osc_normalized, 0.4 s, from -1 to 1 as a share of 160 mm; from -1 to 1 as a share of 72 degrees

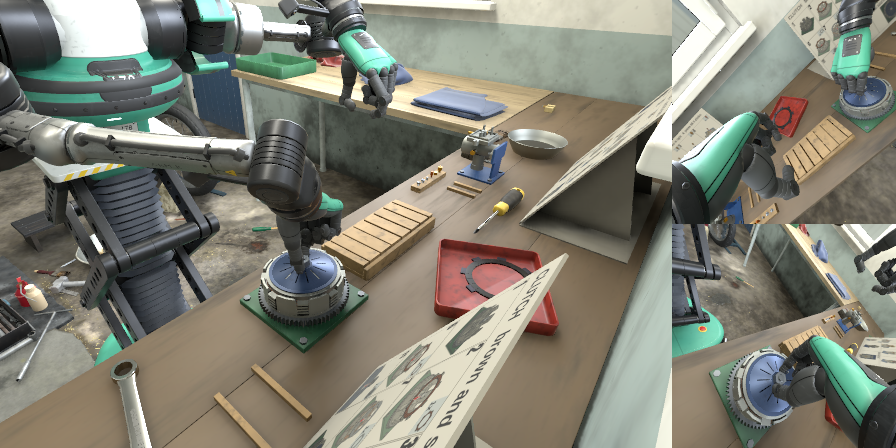R 521 72 89, 0 0 -100, -51 86 0, 8, tips 15 30 125, 15 64 126, 6 43 74, -10 40 66, -21 39 59. L 445 301 227, 1 0 -100, -98 17 -1, 26, tips 16 -18 106, 16 -75 107, 6 -43 74, -10 -41 66, -22 -39 59. Base. Camera 858 -232 436, -56 63 -54, 75 67 0

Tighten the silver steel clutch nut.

[0.000, 0.000, 0.003, 0.001, 0.000, -0.208, 1.00, 0.008, 0.089, -0.032, 0.011, -0.083, -0.025, 0.001, 0.000, -0.007, 0.000, -0.001, -0.007, 0.000, 0.000, 0.000, 0.000, 0.000, 0.000, 0.000, 0.000, 0.000, 0.46, 0.000, 0.000, 0.000, 0.000, 0.000, 0.000, 0.000, 0.000, 0.000, 0.000, 0.000, 0.000, 0.000, 0.000, 0.000, 0.000, 0.000, 0.000]
